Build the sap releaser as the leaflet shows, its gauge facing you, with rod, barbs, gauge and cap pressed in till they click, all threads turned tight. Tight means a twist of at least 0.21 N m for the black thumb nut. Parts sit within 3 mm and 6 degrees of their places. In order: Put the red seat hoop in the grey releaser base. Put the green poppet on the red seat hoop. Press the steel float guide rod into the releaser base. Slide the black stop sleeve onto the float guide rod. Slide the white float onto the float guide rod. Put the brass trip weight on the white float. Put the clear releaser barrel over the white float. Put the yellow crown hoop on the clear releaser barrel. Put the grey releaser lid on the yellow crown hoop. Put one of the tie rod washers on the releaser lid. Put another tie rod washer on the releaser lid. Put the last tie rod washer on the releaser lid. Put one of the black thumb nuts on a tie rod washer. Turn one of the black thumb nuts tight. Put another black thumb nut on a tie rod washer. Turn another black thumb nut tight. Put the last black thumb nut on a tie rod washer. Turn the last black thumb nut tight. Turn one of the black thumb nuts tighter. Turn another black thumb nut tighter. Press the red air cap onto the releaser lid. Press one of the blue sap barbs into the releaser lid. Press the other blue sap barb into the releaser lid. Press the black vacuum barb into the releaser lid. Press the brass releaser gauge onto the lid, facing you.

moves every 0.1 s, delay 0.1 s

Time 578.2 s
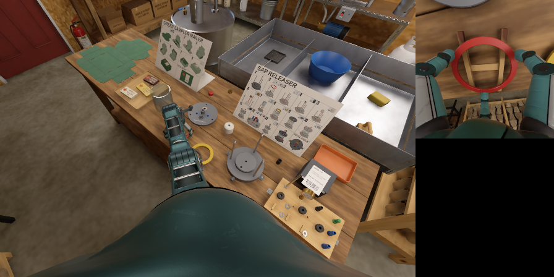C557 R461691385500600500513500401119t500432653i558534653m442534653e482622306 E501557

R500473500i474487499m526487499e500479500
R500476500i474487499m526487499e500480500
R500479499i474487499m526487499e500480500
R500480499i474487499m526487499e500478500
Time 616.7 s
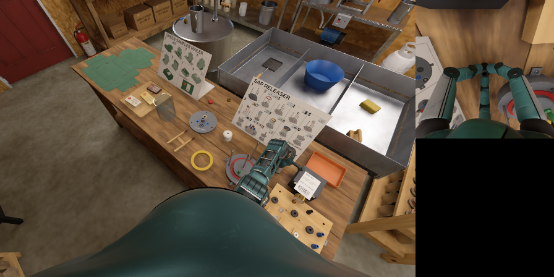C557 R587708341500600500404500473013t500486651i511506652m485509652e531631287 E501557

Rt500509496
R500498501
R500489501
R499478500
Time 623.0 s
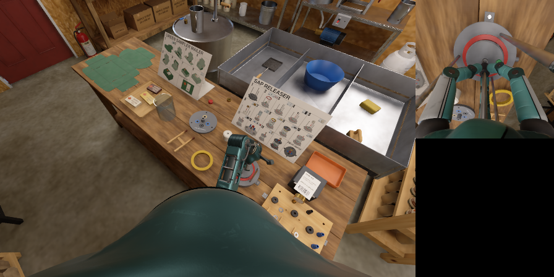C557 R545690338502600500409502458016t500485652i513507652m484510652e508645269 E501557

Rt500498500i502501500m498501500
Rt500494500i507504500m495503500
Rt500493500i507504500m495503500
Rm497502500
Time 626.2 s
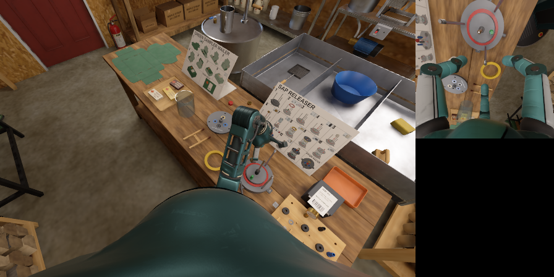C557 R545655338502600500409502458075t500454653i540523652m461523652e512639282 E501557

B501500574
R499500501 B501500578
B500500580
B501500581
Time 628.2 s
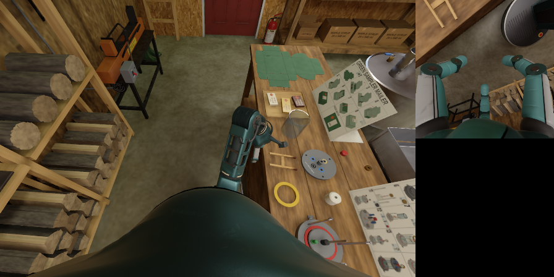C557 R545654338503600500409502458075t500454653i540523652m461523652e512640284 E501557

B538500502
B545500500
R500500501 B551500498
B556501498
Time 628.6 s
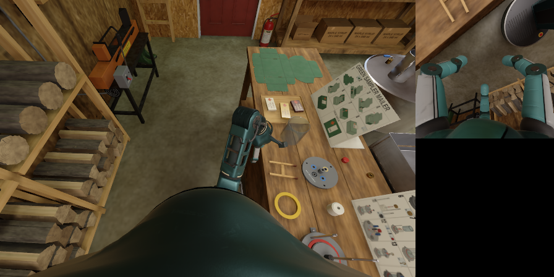C557 R545655338503600500409502458075t500454653i540523652m461523652e512639283 E501557

B561501496
B565501493
B567501491
B570501490
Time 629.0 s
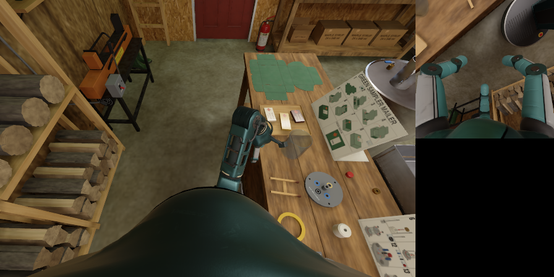C557 R545655338503600500409502458075t500454653i540523652m461523652e512639283 E501557

B571500488
B572500486
B571500487
B570500488
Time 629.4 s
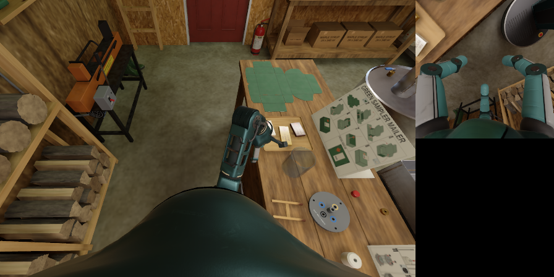C557 R546655338503600500409502458075t500454653i540523652m461523652e512639282 E501557

B568500487
B564500487
B560500488
B556500489
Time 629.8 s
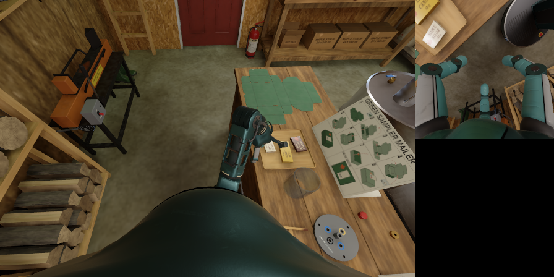C557 R546655338503600499409502458075t500454653i540523652m461523652e512639282 E501557

B550500490
B544500491
B538500492
B531500494
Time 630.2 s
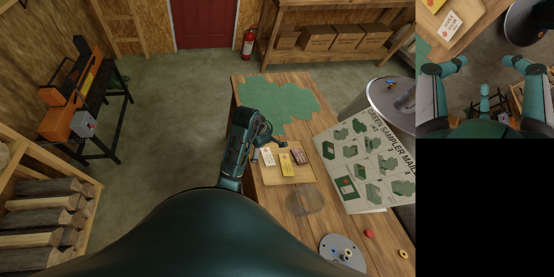C557 R545655337502600499409502458075t500454653i540523652m461523652e512639282 E501557

B523500495
B515500497
B507500498
B502500498
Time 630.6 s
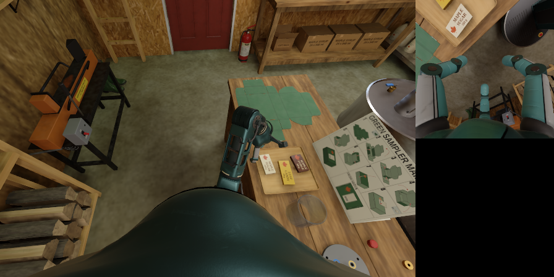C557 R545655337502600499409502458075t500454653i540523652m461523652e512639281 E501557

B500500493
B500500485
B500500477
R501501501 B500500470
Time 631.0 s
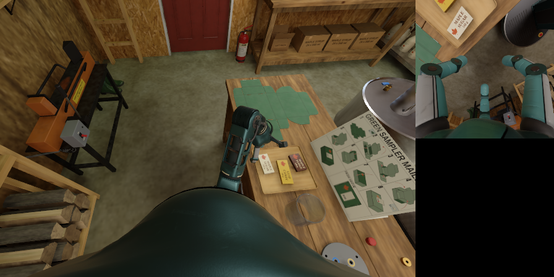C557 R546655338503600500409502458075t500454653i540523652m461523652e512639283 E501557

B500500464
B500500457
B500500451
B500500445
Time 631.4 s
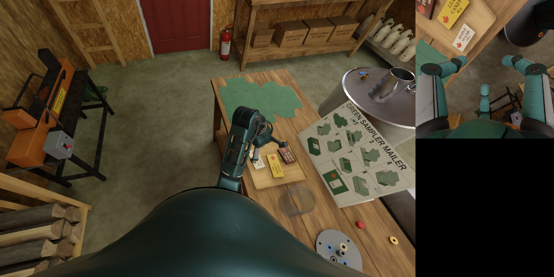C557 R546655338503600500409502458075t500454653i540523652m461523652e512639282 E501557

R501500500 B500500440
B500500435
B500500431
B500500427
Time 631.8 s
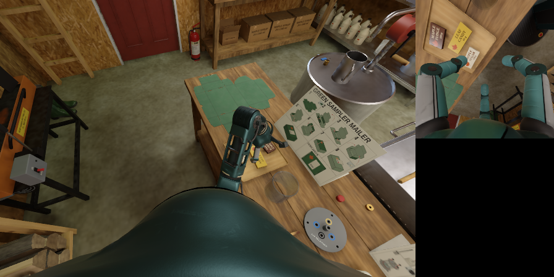C557 R546655338503600500409502458075t500454653i540523652m461523652e512639282 E501557

B500500424
R500499499500501500500 B499500421
B499500418
B500500416
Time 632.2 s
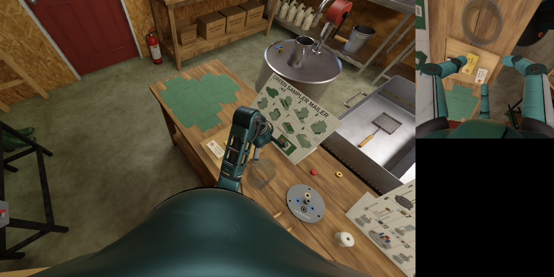C557 R546655338502600499409502459075t500454653i540523652m461523652e512639282 E501557

R500500500 B501500415
B500500415
B500500415
B500500416
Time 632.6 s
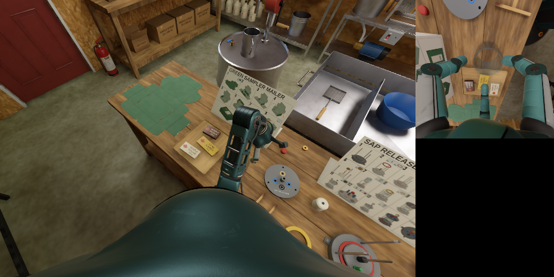C557 R546655338502600499409502459075t500454653i540523652m461523652e512639282 E501557

B500500417
B500500419
B500500422
B500500426
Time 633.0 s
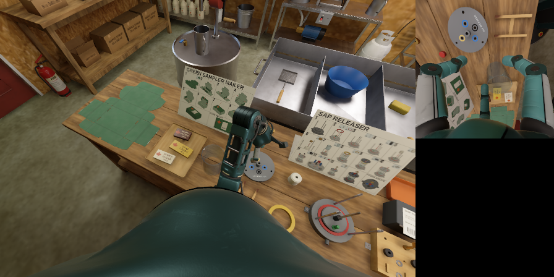C557 R546655338502600499409502459075t500454653i540523652m461523652e512639282 E501557

B500500429
B500500434
B500500439
B500500444
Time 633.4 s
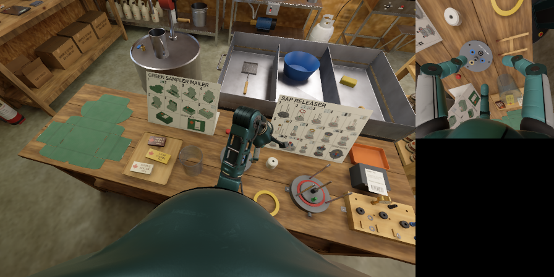C557 R546655338502600499409502459075t500454653i540523652m461523652e512639282 E501557

B500500449
B500500456
B500500462
R499500500 B500500469
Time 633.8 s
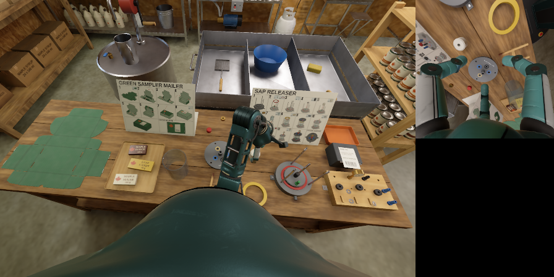C557 R546655338502600499409502459075t500454653i540523652m461523652e512639282 E501557

B500500476
B500500483
R499500501500499500500 B500500489
hold
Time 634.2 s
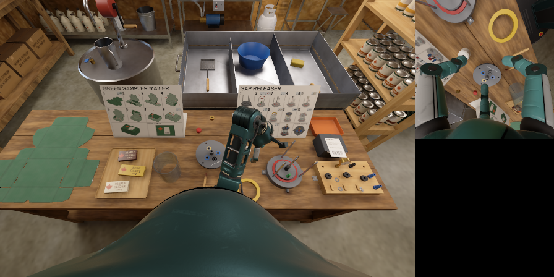C557 R546655338502600500409502459075t500454653i540523652m461523652e512639282 E501557

hold
hold
R501508506500498500500 B500500500
R502517513500496500500
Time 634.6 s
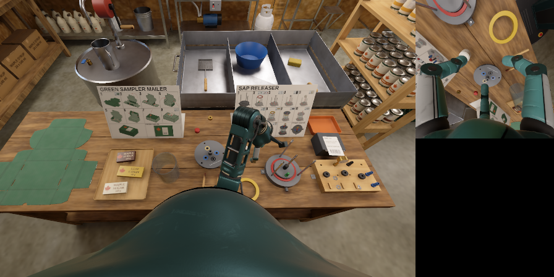C557 R546655338502600500409502458075t500454653i540523652m461523652e512639282 E501557

R504527520500495501500
R505534526500493501500
R505541531500492501500
R505545534501491500500
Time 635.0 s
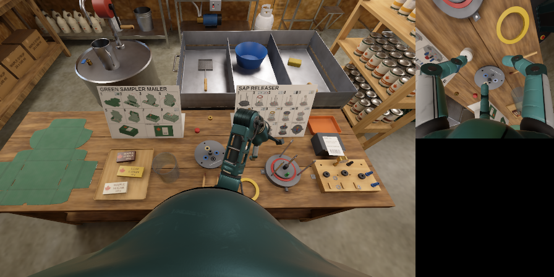C557 R547666346501600499413501451075t500454653i540523652m461523652e512639283 E501557

R505543533501491500500
R505540530501492501500
R505533525502493500500
R504527520502494500500
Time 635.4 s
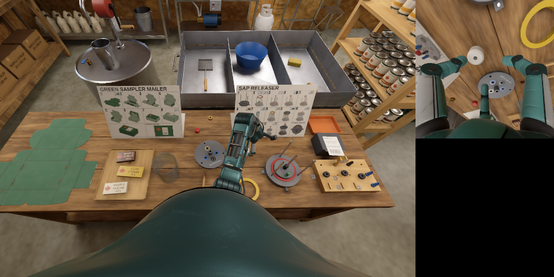C557 R549684360500600498420499441075t500454653i540523652m461523652e514636288 E501557

R502520512
R501515505
R500508501
R500502500
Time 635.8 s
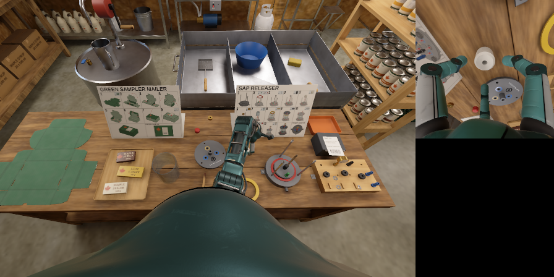C557 R550694365500600499423499437075t500454653i540523652m461523652e515633292 E501557

R500500500
hold
R500501500
R501508500
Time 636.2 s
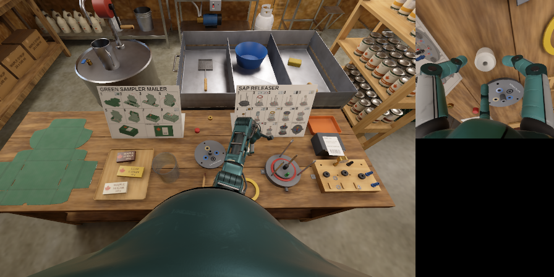C557 R550695365500600500423500437075t500454653i540523652m461523652e515634292 E501557

R501515499500499500500
R501518499
R500518499
R500515500
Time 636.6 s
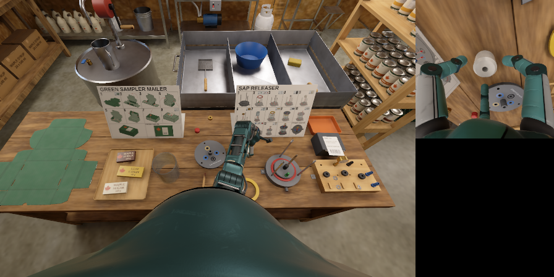C557 R550701365500600500423500436075t500454653i540523652m461523652e516633292 E501557

R500512500
hold
hold
R500500500
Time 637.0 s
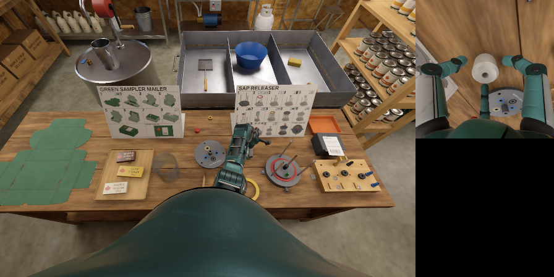C557 R550705365500600500423500436075t500454653i540523652m461523652e516633293 E501557

Rt500503500i498499500m502499500
Rt500505500i496498500m504498500
Rt500505500i496498500
Rt500505500i496497500m504498500
Rt500505500i496497500m504498500
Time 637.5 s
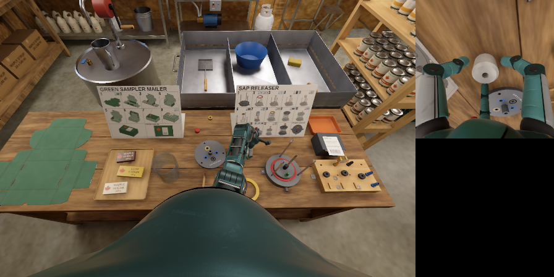C557 R550705365500600500423500436068t500458653i537521652m463521652e516633293 E501557

Rt500506500i496497500m504498500
Rt500506500i496497500m504498500
Rt500506500i496497500m504498500
Rt500506500i496497500m504498500
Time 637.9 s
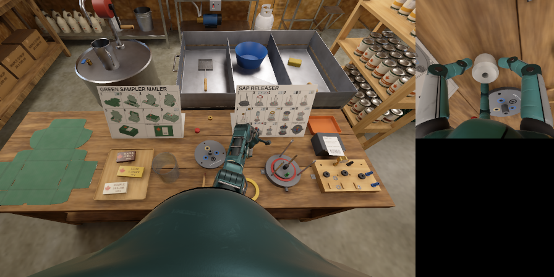C557 R550705365500600500423500436056t500465653i532518652m468519652e516633293 E501557

Rt500506500i496497500m504498500
Rt500501500i496497500m501500500
Rt500504498i495497498m505497498
Rt500511496i487493495m513492495
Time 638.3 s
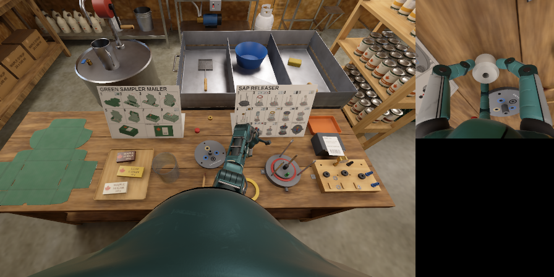C557 R550705365500600500423500436049t500470653i528516653m470517653e516633293 E501557

Rt500517493i480489491m520488492
Rt500517493i480488491m521488491
hold
Rm520488492
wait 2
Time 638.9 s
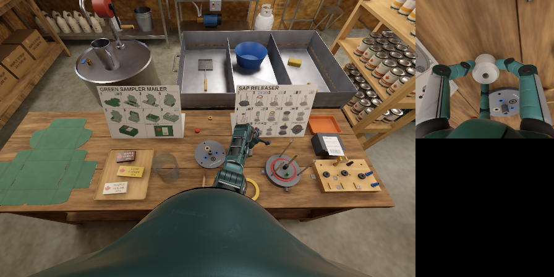C557 R550705365500600500423500436045t500472652i527516652m472516652e516633293 E501557

R501490499
R503479498500501500500
R510470494500503500500
R517464490500505500500
